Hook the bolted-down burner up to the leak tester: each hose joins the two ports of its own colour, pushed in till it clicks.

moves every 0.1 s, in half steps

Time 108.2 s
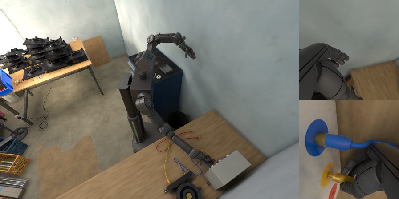C550 R609810337598498482502600502010t509527604i518548606m504550605r491536547l482535543e511774394 L577683517512553416413465465080t513510603i518411604m503411605r489410602l476412586e496679590

R506496475t508538479i498479490
R508494473
R513494470
R512494472
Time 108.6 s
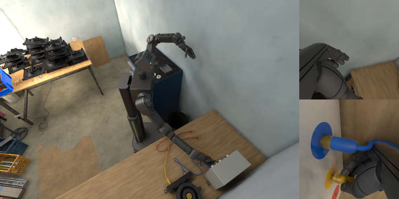C550 R610811335598498482503600502009t507526604i519546605m504548603r491536547l482535543e512773393 L576683517512553416413465465080t513510603i518411604m503411605r489410602l476412586e496679590

R514494474
R514494474
hold
hold
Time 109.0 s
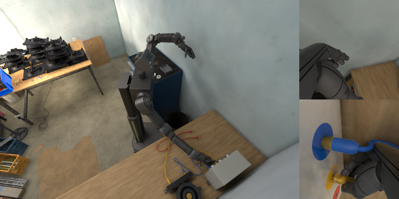C550 R610811335598498482503600503008t506526604i518546605m504548603r491536547l482535543e513772392 L576683518512553416413465465080t513510603i518411604m503411605r489410602l476412586e496679590

hold
R514492474
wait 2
R508496487t511539480m500484493
R501500496t510531487i499489495m500490497r500500501l500500501
R500500498t507510497i501503499m501502501r500499503l500499503
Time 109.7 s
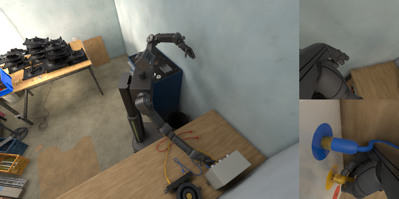C550 R609811335598498482503600503009t507526604i519546605m504548603r491536547l482535543e513772392 L576683517512553416413465465080t513510603i518411604m503411605r489410602l476412586e496679590

R500500498t506494500i501513500m501510502r500498507l501497505
R495498503495504507500t505493500i501514500m501512502r500499504l501498506
R492498513492506515500t506493500i500513500m501510501
R487494522487510518500i500509500m500504500r500500502
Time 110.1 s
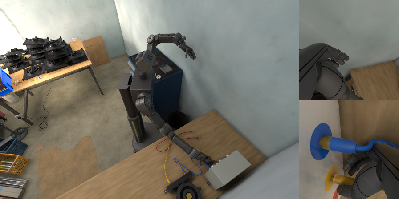C550 R609811336598500480500600501027t512520604i520559605m505559605r491534553l482533549e512774395 L577683516512554416413464465080t513510603i518411604m503411605r489410602l476412586e496679590

R484492528487510520500t501499500
R484492528487512520500t499500500
R484494526487512520500i500500501r500500502
Ri500498501r500500501
